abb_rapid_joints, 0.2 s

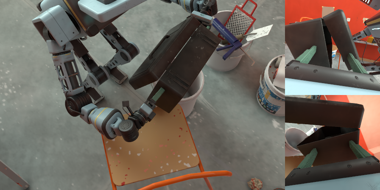R joints 86 22 -17 76 115 -90 39, 612 -118 727, -17 98 -8, 27 12 96, 105. L joints 39 39 16 110 -49 77 -75, 473 283 704, 22 -97 7, -97 -22 -9, 102. Torso joints 132. Camera 1070 -650 1975, -35 34 -87, 71 71 -1
T_ROB_R: MoveAbsJ [85.9,21.6,-17.5,76.4,115.2,-90.0,39.1], vmax, fine, tool0;
T_ROB_R: g_MoveTo 105.0;
T_ROB_L: MoveAbsJ [38.6,38.7,16.3,109.7,-49.4,76.6,-75.2], vmax, fine, tool0;
T_ROB_L: g_MoveTo 102.0;
Set_torso [131.9];

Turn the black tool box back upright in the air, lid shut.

T_ROB_R: MoveAbsJ [84.2,20.8,-18.4,79.4,115.8,-87.3,45.5], vmax, fine, tool0;
T_ROB_R: g_MoveTo 104.8;
T_ROB_L: MoveAbsJ [40.5,37.7,13.9,110.9,-50.6,75.5,-76.4], vmax, fine, tool0;
T_ROB_L: g_MoveTo 104.7;
